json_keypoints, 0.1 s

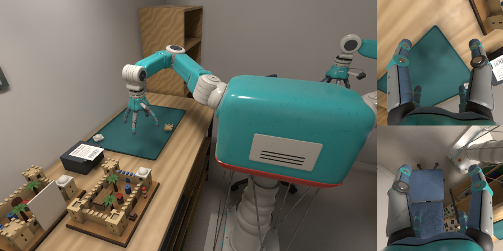R 345 -239 260, 0 0 -100, 0 100 0, 126, tips 0 -73 123, 72 0 123, 0 72 123, -72 0 123. L -4 548 165, -1 0 -100, -100 -8 1, 126, tips 0 73 123, 72 0 123, 0 -72 123, -72 0 123. Base. Camera -661 158 632, 81 22 -54, 27 -96 1
{"right": {"points": [344.7, -239.5, 380.0, 344.6, -312.5, 260.0, 344.6, -166.4, 260.0], "thumb": [0.0, -72.6, 123.2], "index": [72.4, 0.0, 123.3], "middle": [0.0, 72.4, 123.3], "ring": [-72.4, 0.0, 123.3]}, "left": {"points": [-3.3, 547.4, 284.7, -76.9, 541.9, 165.2, 68.7, 554.1, 164.3], "thumb": [0.0, 72.8, 123.2], "index": [72.3, 0.0, 123.1], "middle": [0.0, -72.1, 123.1], "ring": [-72.3, 0.0, 123.3]}, "base": [0.0, 0.0, 0.000]}

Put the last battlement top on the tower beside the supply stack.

{"right": {"points": [344.7, -239.7, 380.4, 344.6, -312.6, 260.3, 344.6, -166.5, 260.5]}, "left": {"points": [64.3, 548.8, 282.6, -8.8, 541.3, 162.9, 136.4, 557.4, 162.4], "index": [72.7, 0.0, 123.3], "middle": [0.0, -72.5, 123.3], "ring": [-72.3, 0.0, 123.6]}}
